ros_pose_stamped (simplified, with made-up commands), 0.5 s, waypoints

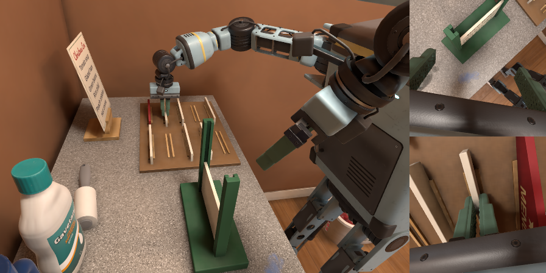R 536 -464 43, -1 -1 -100, 100 -1 -1, 7. L 394 166 325, 27 -39 -88, -82 -58 1, 110. Base. Camera 604 456 550, -21 -80 -56, -98 21 7
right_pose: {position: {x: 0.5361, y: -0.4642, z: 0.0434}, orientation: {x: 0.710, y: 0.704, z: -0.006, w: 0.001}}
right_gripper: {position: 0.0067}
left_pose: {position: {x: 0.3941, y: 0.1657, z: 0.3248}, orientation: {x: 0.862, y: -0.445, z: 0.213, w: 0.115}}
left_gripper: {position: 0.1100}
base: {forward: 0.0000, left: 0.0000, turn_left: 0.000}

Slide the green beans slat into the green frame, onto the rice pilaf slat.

right_pose: {position: {x: 0.5318, y: -0.4405, z: 0.1099}, orientation: {x: 0.710, y: 0.704, z: -0.006, w: 0.001}}
right_gripper: {position: 0.0000}
left_pose: {position: {x: 0.3941, y: 0.1657, z: 0.3248}, orientation: {x: 0.862, y: -0.445, z: 0.213, w: 0.114}}
